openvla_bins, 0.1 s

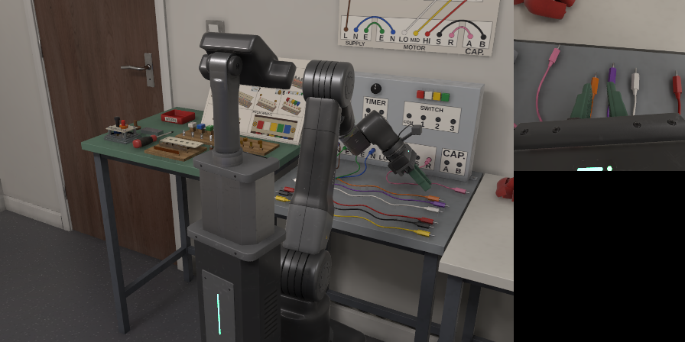R 486 37 1510, 67 74 5, -33 36 -87, 21. Base. Camera 671, -2 -92 -38

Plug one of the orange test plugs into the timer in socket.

130 128 131 128 131 129 49 128 128 128
